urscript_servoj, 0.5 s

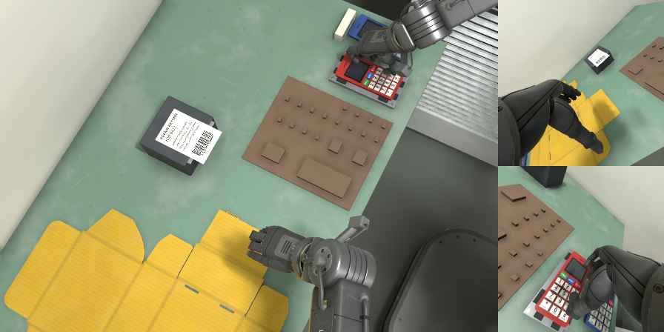R joints 97 62 -118 109 60 -47 64, 517 -262 855, -14 9 -99, 99 -1 -14, 35, tips 13 8 92, 11 76 94, 5 36 62, -8 34 55, -17 33 50. L joints 119 55 -115 127 66 -69 78, 485 176 1012, 0 0 -100, -100 0 0, 81, tips 13 10 103, 18 -89 104, 3 -90 105, -11 -90 102, -24 -88 86. Torso joints 687. Camera 378 309 2010, 22 -22 -95, -88 -47 -9
servoj([1.6941, 1.0755, -2.0663, 1.9059, 1.0509, -0.8263, 1.1181]) # right
rq_move(143) # right
set_thumb([0.013, 0.008, 0.092]) # right
set_index([0.011, 0.076, 0.094]) # right
set_middle([0.005, 0.036, 0.062]) # right
set_ring([-0.008, 0.034, 0.055]) # right
set_little([-0.017, 0.033, 0.050]) # right
servoj([2.0798, 0.9519, -2.0004, 2.2207, 1.1584, -1.2019, 1.3650]) # left
rq_move(0) # left
set_thumb([0.013, 0.010, 0.103]) # left
set_index([0.018, -0.089, 0.104]) # left
set_middle([0.003, -0.090, 0.105]) # left
set_ring([-0.011, -0.090, 0.102]) # left
set_little([-0.024, -0.088, 0.086]) # left
set_torso([0.687])

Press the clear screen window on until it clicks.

servoj([1.8106, 1.2505, -2.0535, 2.1489, 0.8916, -0.9726, 1.1531]) # right
rq_move(149) # right
set_thumb([0.012, 0.008, 0.092]) # right
set_index([0.012, 0.072, 0.093]) # right
set_ring([-0.008, 0.034, 0.054]) # right
servoj([2.0765, 0.9512, -2.0022, 2.2187, 1.1549, -1.1994, 1.3657]) # left
